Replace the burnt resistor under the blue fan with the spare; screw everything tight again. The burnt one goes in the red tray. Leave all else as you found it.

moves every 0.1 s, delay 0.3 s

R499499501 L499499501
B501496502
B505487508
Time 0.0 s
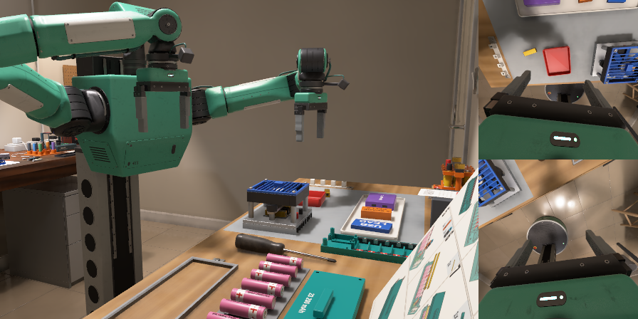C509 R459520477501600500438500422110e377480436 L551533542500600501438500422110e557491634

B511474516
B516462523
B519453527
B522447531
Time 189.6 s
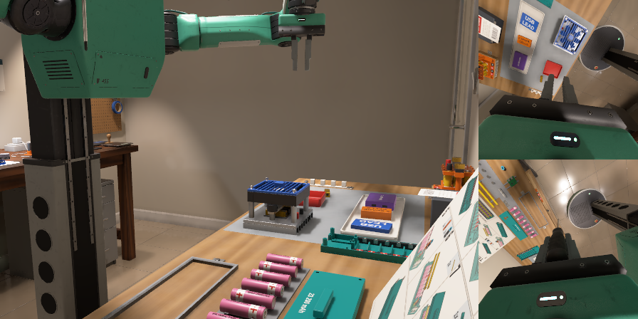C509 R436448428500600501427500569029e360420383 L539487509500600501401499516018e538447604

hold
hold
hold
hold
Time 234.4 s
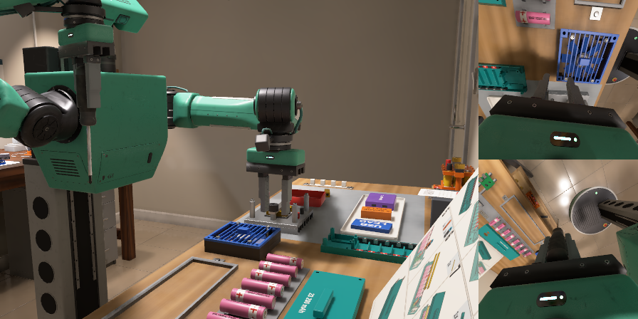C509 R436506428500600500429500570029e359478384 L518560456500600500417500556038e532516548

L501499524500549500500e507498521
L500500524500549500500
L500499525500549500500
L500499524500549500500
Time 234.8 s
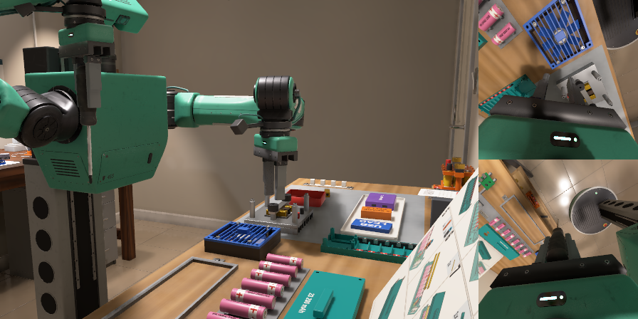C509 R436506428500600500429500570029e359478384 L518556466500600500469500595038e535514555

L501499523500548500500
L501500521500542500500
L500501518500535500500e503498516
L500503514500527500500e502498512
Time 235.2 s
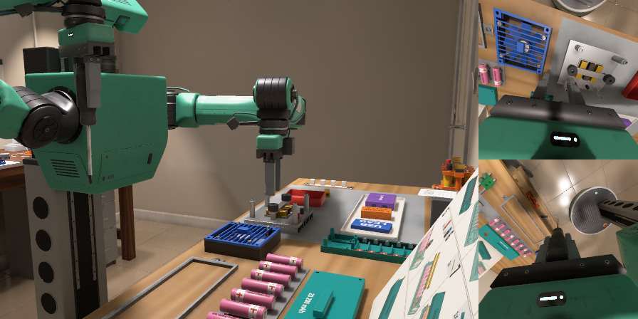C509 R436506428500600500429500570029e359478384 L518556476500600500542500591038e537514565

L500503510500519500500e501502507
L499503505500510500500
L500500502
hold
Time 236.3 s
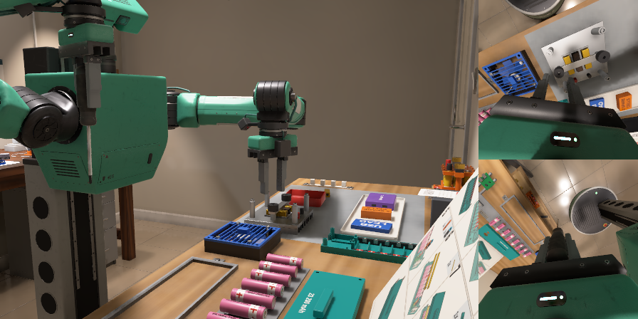C509 R436506428500600500429500570029e359478384 L519557483500600501583500556038e539514573

L500519502
L499511501
L499503501
hold
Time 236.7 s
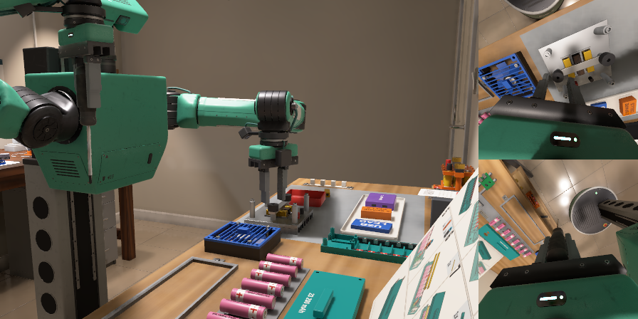C509 R436506428500600500429500570029e359478384 L519565483500600501583500556038e539519574

L499499501499500500462
hold
hold
hold
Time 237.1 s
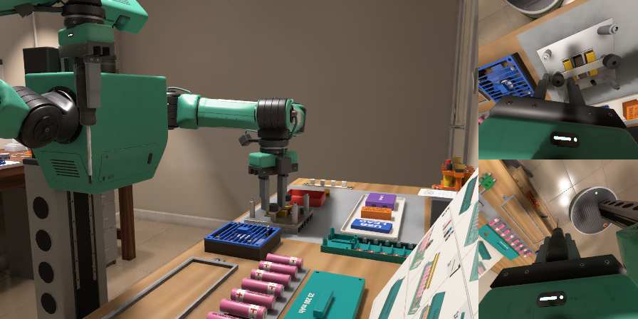C509 R436506428500600500429500570029e359479384 L519567483500600501583500556038e539520574

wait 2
L500502502
L500505502500497500500
L500505502500486500500
L500505502501472500500
L500505501501458500500
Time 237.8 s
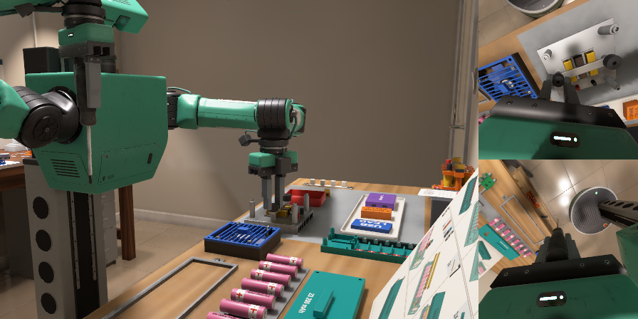C509 R436506428500600500429500570029e359478384 L519567483500600500583500556023e539520574

L500504501500449500500e499505498
L500502502500452500500e500501501
L500499502500462500500
L500498502500477500500
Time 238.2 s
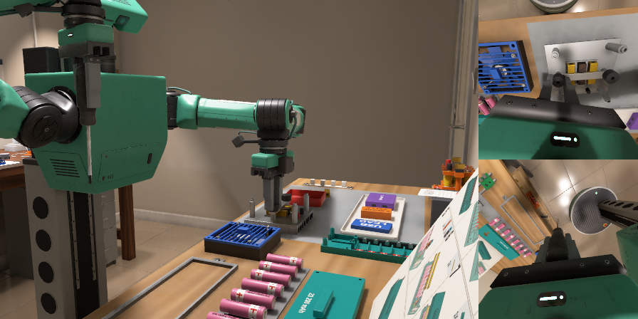C509 R436506428500600500429500570029e359478384 L519567483500600500547500588022e539521574

hold
hold
hold
L500498502500475500500
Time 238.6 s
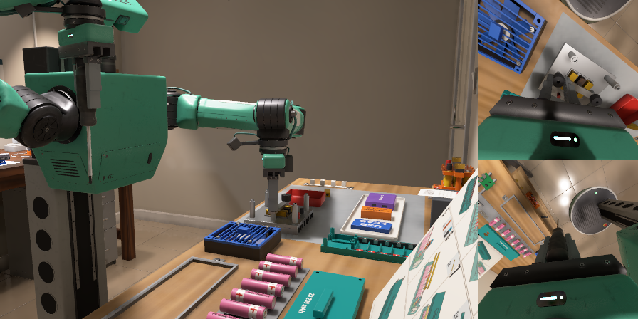C509 R436506428500600500429500570029e359478384 L519567483500600500503500600022e539521574

L500498502500450500500
L500498501500442500500
L500498501500442500500e499504498
L499498501499441500500
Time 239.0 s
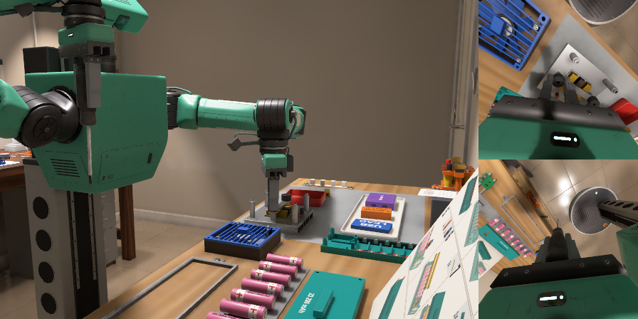C509 R436506428500600500429500570029e359478384 L519567483500600500487500599022e539522574

L499498502499440500500e500502501
L499498502500441500500
L500498502500441500500
L500498501499442500500
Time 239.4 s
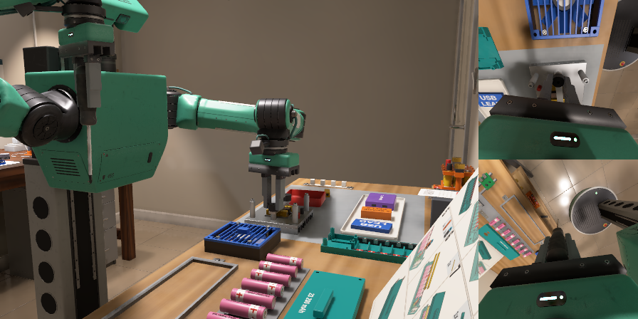C509 R436506428500600500429500570029e359478384 L519567483500600500415500553022e538524574

L499498501499441500500
L499498501500441500500e499505498
L499498501500441500500
L499499501500441500500
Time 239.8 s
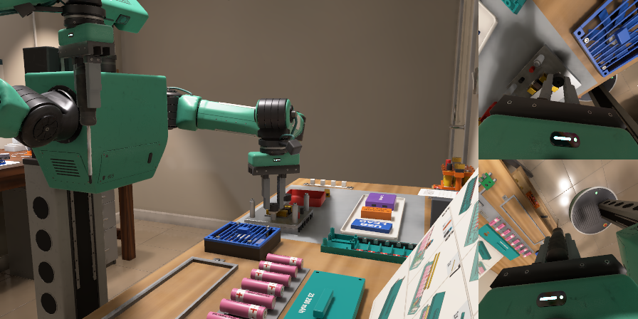C509 R436506428500600500429500570029e359478384 L519567483500600500410500457022e538527573

L499499501500441500500e501495500
L499498501500441500500e502488500
L499499501500441500500
L499499501500441500500e500501501
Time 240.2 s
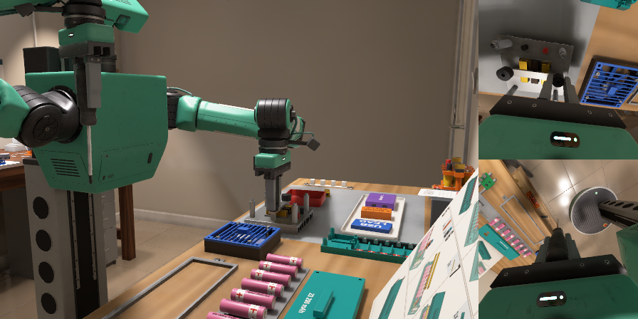C509 R436506428500600500429500570029e359478384 L519567483500600500476500403022e538527573

L499499501500445500513
L499499501500466500500
L499499501500488500500
hold
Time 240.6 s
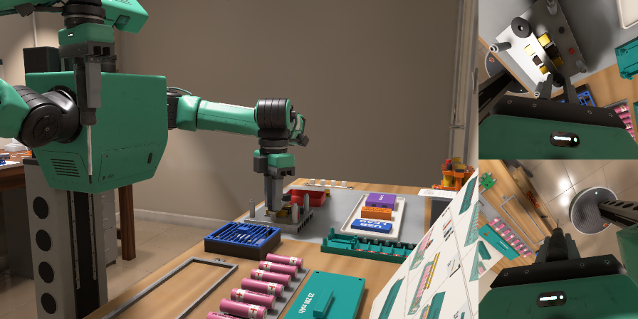C509 R436506428500600500429500570029e359478384 L519567484500600500561500420022e538527573

L500499502500504500500
L500499501500525500500
L500499501499547500500
L500499501499558500500
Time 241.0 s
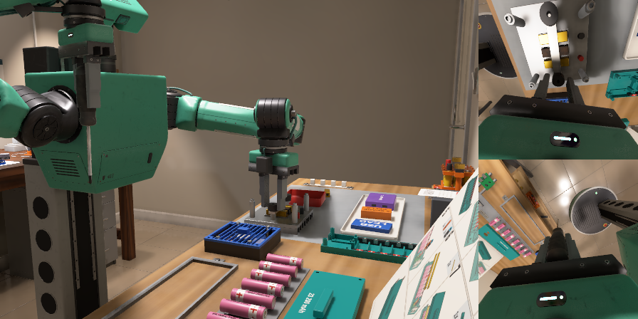C509 R436506428500600500429500570029e359478384 L519567483500600500575500434035e538527573

L500499502500559499500e501493500
L499499501500560499500
L499499501500560500500
L499500501500559500500
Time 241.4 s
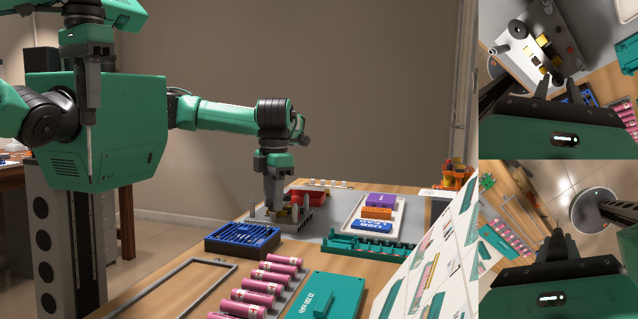C509 R436506428500600500429500570029e359478384 L519567483500600500526500404035e538526574

L500499501500559500500e501494501
L500499502500560500500
L500499501500559500500
L499499501500559500500
